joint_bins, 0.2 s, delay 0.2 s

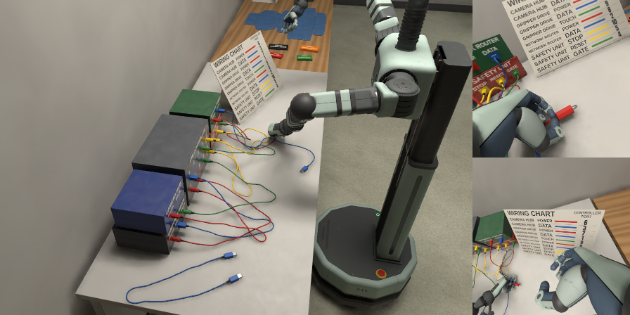R joints 153 62 39 91 63 -43 2, 481 -318 1156, -9 84 -53, 65 -35 -68, 14, tips 14 20 91, 14 58 91, 6 36 62, -8 34 55. L joints 89 19 46 102 5 31 -29, 466 -26 810, -11 -44 -89, -98 22 1, 0, tips 14 -30 90, 16 -44 91, 5 -36 56, -8 -34 50. Torso joints 762. Base. Camera 325 1371 1867, 18 -74 -65, -97 -22 -1

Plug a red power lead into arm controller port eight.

128 128 128 128 128 128 128 46 128 128 128 128 128 128 128 128 128 128 128 128 133 129 129 132 132 127 131 0 128 128 128 128 128 128 128 127 127 128 127 127 128 128 128 128
